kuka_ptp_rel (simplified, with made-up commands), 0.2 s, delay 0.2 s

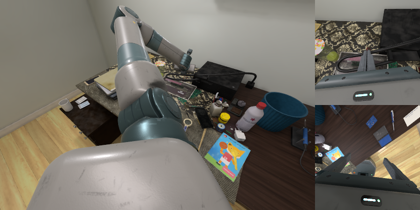R joints 103 13 -87 82 -79 98 -109, 628 5 312, 0 0 -100, 0 -100 0, 128. L joints 41 107 -75 106 36 -47 -80, 386 856 129, 34 62 -70, 88 -48 1, 1. Torso joints 672. Camera 65 83 637, 9 68 -73, 99 -14 0

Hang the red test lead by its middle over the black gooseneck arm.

L: PTP_REL {A1 -0.06, A2 -0.02, A3 -0.14, A4 0.08, A5 -0.25, A6 0.01, A7 0.30}
L: GRIP(0.3)
